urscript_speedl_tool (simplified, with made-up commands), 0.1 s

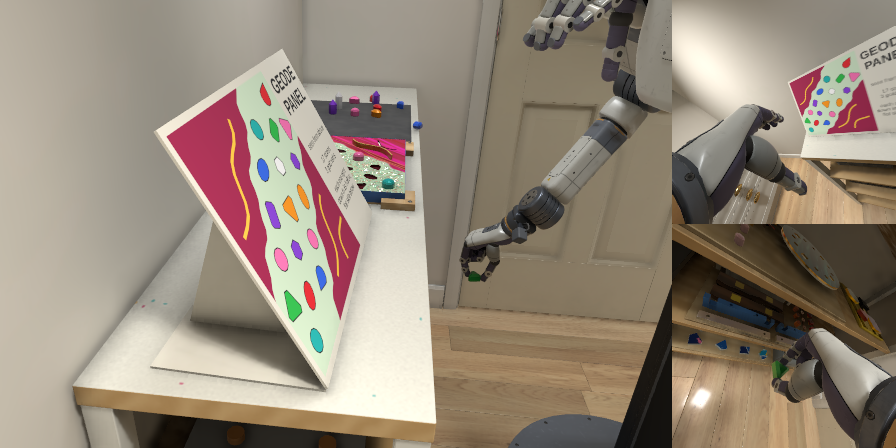R 340 680 1093, -3 100 2, -88 -3 47, 12, tips 15 28 124, 16 63 125, 7 45 63, -10 43 56, -22 41 51. L 250 95 585, -32 94 -13, 86 34 37, 96, tips 15 12 123, 21 -106 124, 4 -106 125, -13 -107 122, -28 -104 102. Base. Camera 1257, 1 45 89, 100 -2 0

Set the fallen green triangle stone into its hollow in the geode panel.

right: speedl(in_tool([-0.007, 0.021, -0.050, 0.00, 0.00, 0.00]), a=5)
right: rq_move(255)
right: set_thumb([0.000, 0.000, 0.000])
right: set_index([0.000, 0.000, 0.000])
right: set_middle([0.000, 0.000, 0.000])
right: set_ring([0.000, 0.000, 0.000])
right: set_little([0.000, 0.000, 0.000])
left: speedl(in_tool([0.000, 0.000, 0.000, 0.00, 0.00, 0.00]), a=5)
left: rq_move(0)
left: set_thumb([0.000, 0.000, 0.000])
left: set_index([0.000, 0.000, 0.000])
left: set_middle([0.000, 0.000, 0.000])
left: set_ring([0.000, 0.000, 0.000])
left: set_little([0.000, 0.000, 0.000])
set_base([0.000, 0.000, 0.00])
